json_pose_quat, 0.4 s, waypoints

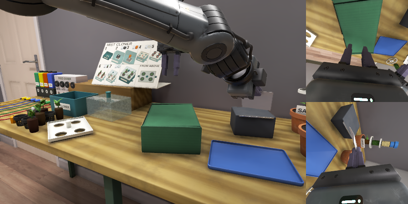R 594 -310 194, 76 46 -46, 34 33 88, 0. L 406 -106 235, -9 -15 -98, 84 -54 0, 32. Base. Camera 220 -755 294, 18 95 -24, 98 -19 -2
{"right": {"position": [0.594, -0.310, 0.194], "rotation": [0.281, 0.378, 0.767, 0.436], "gripper": 0.000}, "left": {"position": [0.406, -0.106, 0.235], "rotation": [0.042, 0.873, 0.480, -0.077], "gripper": 0.032}, "base": [0.000, 0.000, 0.000]}

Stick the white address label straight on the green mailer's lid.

{"right": {"position": [0.594, -0.311, 0.194], "rotation": [0.281, 0.375, 0.767, 0.439]}, "left": {"position": [0.406, -0.106, 0.236], "rotation": [0.043, 0.873, 0.480, -0.077]}, "base": [0.010, 0.074, -0.188]}
